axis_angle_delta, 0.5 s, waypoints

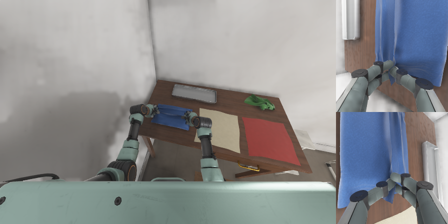R 567 -134 863, 64 22 -74, 77 -18 61, 0, tips 0 -3 143, 12 5 145, -12 7 146. L 620 93 862, 54 -32 -78, -77 18 -61, 0, tips 0 4 144, 12 -6 146, -12 -8 147. Base. Head 0 55. Camera 125 0 1558, 57 0 -82, 0 -100 0

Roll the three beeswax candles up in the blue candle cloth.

right position: 1.4 -0.5 -0.4; rotation: 0.01 0.99 -0.13 5.1; thumb: 0.0 0.9 -0.5; index: 0.0 -0.9 -0.4; middle: 0.0 -0.9 -0.4
left position: 1.4 -0.2 -0.4; rotation: 0.08 0.99 -0.09 5.1; gripper: 0.0; thumb: 0.0 -0.5 -0.2; index: 0.0 0.6 -0.3; middle: 0.0 0.6 -0.3
base: 0.0 0.0 0.0
head: 0.1 0.0
